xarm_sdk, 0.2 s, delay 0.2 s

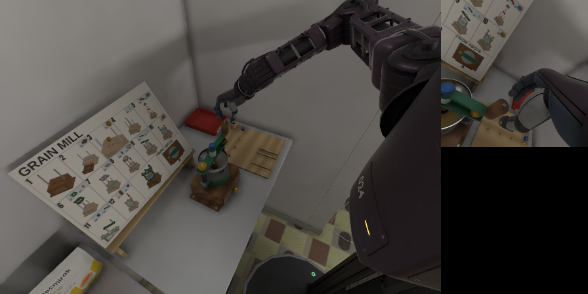R 420 -342 279, 3 7 -100, 93 -38 0, 35, tips 13 16 105, 20 63 105, 5 63 106, -8 34 52, -18 33 47. Base. Camera 262 182 742, 22 -63 -74, -96 -29 -4
arm.set_servo_cartesian([420.1, -342.2, 279.1, -179.8, -4.3, 68.0])
arm.set_gripper_position(365)
arm.move_thumb(12.7, 15.5, 104.7)
arm.move_index(20.1, 62.7, 105.5)
arm.move_middle(5.3, 62.8, 105.7)
arm.move_ring(-8.3, 34.5, 52.1)
arm.move_little(-18.4, 33.2, 46.5)
base.move(0.0, 0.0, 0.0)

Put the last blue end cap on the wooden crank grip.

arm.set_servo_cartesian([410.5, -422.3, 287.5, -177.7, -6.5, 46.5])
arm.set_gripper_position(361)
arm.move_thumb(12.5, 15.9, 104.7)
arm.move_index(20.0, 63.5, 105.5)
arm.move_middle(5.3, 62.6, 105.7)
arm.move_ring(-8.3, 34.5, 54.0)
arm.move_little(-18.3, 33.3, 47.8)
base.move(0.0, 0.1, 0.0)
